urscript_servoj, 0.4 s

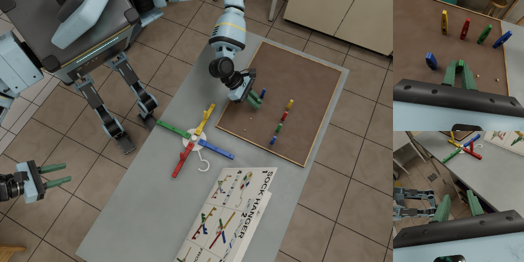R joints 61 64 -5 107 -61 88 -49, 458 -314 171, 11 81 -58, 99 -13 0, 37. L joints 136 58 -123 112 -146 66 100, 616 379 43, 71 32 -63, 42 -91 1, 14. Torso joints 343. Base. Camera 919 -109 1058, -33 21 -92, 61 79 -4
servoj([1.0673, 1.1137, -0.0869, 1.8705, -1.0575, 1.5394, -0.8530]) # right
rq_move(169) # right
servoj([2.3744, 1.0118, -2.1425, 1.9608, -2.5463, 1.1560, 1.7492]) # left
rq_move(222) # left
set_torso([0.343])
set_base([0.000, 0.000, 0.0000])

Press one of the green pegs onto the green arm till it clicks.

servoj([1.0659, 1.1137, -0.0863, 1.8695, -1.0575, 1.5395, -0.8546]) # right
servoj([2.4727, 1.0054, -2.1372, 1.9992, -2.4507, 1.2062, 1.7051]) # left
rq_move(254) # left
